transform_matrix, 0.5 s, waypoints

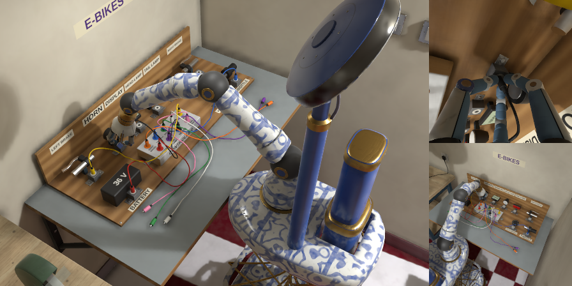R 698 103 56, 38 0 -93, 93 0 38, 12, tips 0 -13 145, 13 8 146, -12 8 147. Base. Camera -315 997 1387, 38 -58 -72, -84 -54 -1
matrix: -0.001 0.927 0.376 0.698 1.000 0.000 0.001 0.103 0.001 0.376 -0.927 0.056; gripper: 0.012; thumb: 0.000 -0.013 0.145; index: 0.013 0.008 0.146; middle: -0.012 0.008 0.147
base: 0.000 0.000 0.000

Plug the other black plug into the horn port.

matrix: 0.001 0.928 0.372 0.658 1.000 -0.002 0.002 0.067 0.003 0.372 -0.928 0.131; gripper: 0.016; thumb: 0.000 -0.015 0.146; index: 0.015 0.009 0.146; middle: -0.015 0.009 0.146
